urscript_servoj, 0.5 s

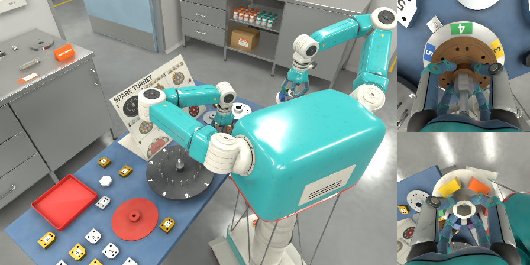R joints 117 70 -86 136 -60 79 120, 286 -184 201, -1 0 -100, -82 57 0, 34, tips 0 -23 122, 24 0 122, 0 24 122, -23 0 122. L joints 86 45 -79 124 -92 82 49, 338 110 51, 1 0 -100, 68 -73 1, 39, tips 0 27 123, 27 0 123, 0 -25 124, -25 0 124. Torso joints 409. Base. Camera -421 544 908, 66 -28 -70, -40 -91 -2
servoj([2.0418, 1.2252, -1.4930, 2.3767, -1.0521, 1.3716, 2.0966]) # right
rq_move(186) # right
set_thumb([0.000, -0.023, 0.122]) # right
set_index([0.024, 0.000, 0.122]) # right
set_middle([0.000, 0.024, 0.122]) # right
set_ring([-0.023, 0.000, 0.122]) # right
servoj([1.4992, 0.7895, -1.3821, 2.1661, -1.6099, 1.4380, 0.8620]) # left
rq_move(176) # left
set_thumb([0.000, 0.027, 0.123]) # left
set_index([0.027, 0.000, 0.123]) # left
set_middle([0.000, -0.025, 0.124]) # left
set_ring([-0.025, 0.000, 0.124]) # left
set_torso([0.409])
set_base([0.000, 0.000, 0.0000])

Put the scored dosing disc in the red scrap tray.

servoj([2.0456, 1.2275, -1.4900, 2.3792, -1.0476, 1.3732, 2.0984]) # right
rq_move(216) # right
set_thumb([0.000, 0.003, 0.107]) # right
set_index([-0.014, 0.001, 0.095]) # right
set_middle([0.001, -0.013, 0.096]) # right
set_ring([0.013, 0.001, 0.097]) # right
servoj([1.5637, 0.8175, -1.3156, 2.1762, -1.5057, 1.4840, 0.8580]) # left
rq_move(215) # left
set_thumb([0.000, 0.000, 0.109]) # left
set_index([-0.008, 0.000, 0.102]) # left
set_middle([0.000, 0.011, 0.101]) # left
set_ring([0.011, 0.000, 0.101]) # left
